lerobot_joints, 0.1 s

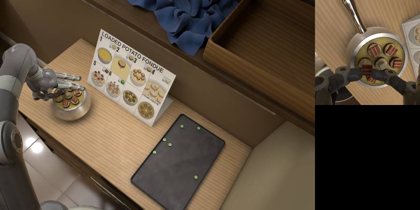R joints -69 34 -4 81 -31 75 63, 360 561 933, 20 -4 -98, 95 -22 20, 15, tips 0 -21 158, 30 115 165, 0 17 160, -30 115 164. Torso joints 647. Base. Camera 285 -141 1923, 36 35 -87, 79 -61 8
{"j1.pos": -69.4, "j2.pos": 34.0, "j3.pos": -3.9, "j4.pos": 80.6, "j5.pos": -31.2, "j6.pos": 74.9, "j7.pos": 62.8, "grip.pos": 10, "thumb_x.pos": 0.0, "thumb_y.pos": -21.1, "thumb_z.pos": 157.7, "index_x.pos": 30.3, "index_y.pos": 115.2, "index_z.pos": 165.1, "middle_x.pos": 0.0, "middle_y.pos": 16.7, "middle_z.pos": 160.0, "ring_x.pos": -30.3, "ring_y.pos": 115.2, "ring_z.pos": 163.9, "t1.pos": 647.3, "forward.pos": 0.0, "left.pos": 0.0, "turn_left.pos": 0.0}

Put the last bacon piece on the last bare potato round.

{"j1.pos": -69.3, "j2.pos": 34.1, "j3.pos": -3.9, "j4.pos": 81.8, "j5.pos": -30.8, "j6.pos": 73.2, "j7.pos": 63.6, "grip.pos": 8, "thumb_x.pos": 0.0, "thumb_y.pos": -19.8, "thumb_z.pos": 157.0, "index_x.pos": 30.3, "index_y.pos": 119.5, "index_z.pos": 161.3, "middle_x.pos": 0.0, "middle_y.pos": 14.9, "middle_z.pos": 159.3, "ring_x.pos": -30.3, "ring_y.pos": 114.9, "ring_z.pos": 164.1, "t1.pos": 647.3, "forward.pos": 0.1, "left.pos": 0.0, "turn_left.pos": 0.0}
